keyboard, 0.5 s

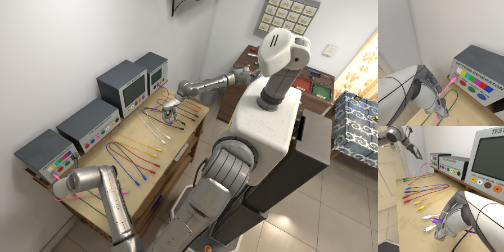R 4 901 777, 15 84 -52, -97 3 -22, 0, tips 18 41 123, 19 62 124, 7 47 71, -11 45 62. L -387 825 353, -12 82 56, 84 -22 50, 7, tips 17 -34 122, 18 -67 124, 7 -48 76, -11 -44 71. Base. Camera 1744, 10 76 64, 99 -13 0

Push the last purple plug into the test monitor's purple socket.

R> a35 r31 w38 e46 l4 middle 0 1 -2 ring 0 2 -1 L> d71 f20 s5 k1 e41 l6 x1 middle -1 0 2 ring 0 0 1
